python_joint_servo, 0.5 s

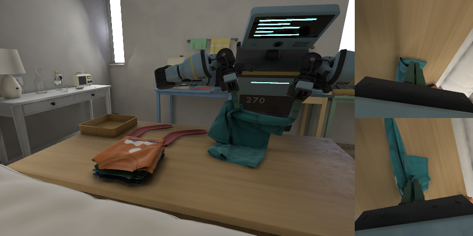R joints 122 51 -66 137 85 -87 -4, 429 -141 181, 36 29 -89, 93 -7 35, 6. L joints 127 34 -78 133 78 -89 1, 428 67 154, 36 -21 -91, 92 -7 38, 2. Torso joints 297. Base. Camera 1256 -133 354, -92 -29 -27, -30 95 0
right.servo_j([2.125, 0.889, -1.161, 2.386, 1.483, -1.522, -0.064])
right.gripper.move(0.006)
left.servo_j([2.223, 0.596, -1.367, 2.313, 1.364, -1.553, 0.024])
left.gripper.move(0.002)
torso.move(0.297)
base.move(0.000, 0.000, 0.000)

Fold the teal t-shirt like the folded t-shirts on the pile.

right.servo_j([2.112, 0.840, -1.250, 2.395, 1.489, -1.572, -0.025])
right.gripper.move(0.005)
left.servo_j([2.194, 0.574, -1.421, 2.306, 1.409, -1.563, 0.067])
